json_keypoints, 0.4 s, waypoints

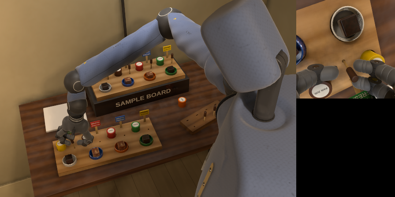R 770 -418 55, 24 -4 -97, 96 16 23, 23, tips 0 -23 158, 15 22 160, -15 22 160. Base. Camera 110 559 1298, 23 -71 -66, -96 -27 -4
{"arm": {"points": [741.2, -413.1, 171.4, 749.8, -421.6, 50.1, 790.6, -415.0, 60.0], "thumb": [0.0, -23.1, 158.4], "index": [15.2, 21.7, 159.7], "middle": [-15.2, 22.2, 159.5]}, "base": [0.0, 0.0, 0.000]}

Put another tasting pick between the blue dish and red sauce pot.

{"arm": {"points": [735.1, -415.5, 210.6, 744.3, -424.1, 89.3, 785.5, -417.2, 99.6], "thumb": [0.0, -22.7, 158.2], "index": [15.2, 22.1, 159.7], "middle": [-15.2, 22.0, 159.5]}}
